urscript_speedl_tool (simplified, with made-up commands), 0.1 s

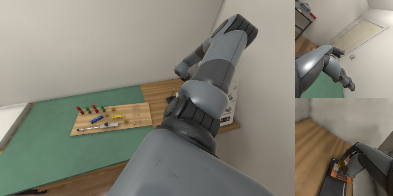R 325 544 593, 1 100 0, 100 -1 7, 9, tips 17 28 123, 25 64 125, 6 44 64, -13 42 57. L -516 130 -71, -25 2 97, 96 -11 26, 96, tips 17 13 122, 29 -106 123, 6 -107 125, -18 -107 121. Base. Head -57 48. Camera 1477, 0 74 67, 100 0 0

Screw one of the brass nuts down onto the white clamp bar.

right: speedl(in_tool([-0.002, -0.002, 0.018, 0.09, 0.00, 0.00]), a=5)
right: rq_move(255)
right: set_thumb([0.000, 0.000, 0.000])
right: set_index([0.000, 0.000, 0.000])
right: set_middle([0.000, 0.000, 0.000])
right: set_ring([0.000, 0.000, 0.000])
left: speedl(in_tool([0.000, 0.000, 0.000, 0.00, 0.00, 0.00]), a=5)
left: rq_move(0)
left: set_thumb([0.000, 0.000, 0.000])
left: set_index([0.000, 0.000, 0.000])
left: set_middle([0.000, 0.000, 0.000])
left: set_ring([0.000, 0.000, 0.000])
set_base([0.000, 0.000, 0.00])
set_head([0.00, 0.00])
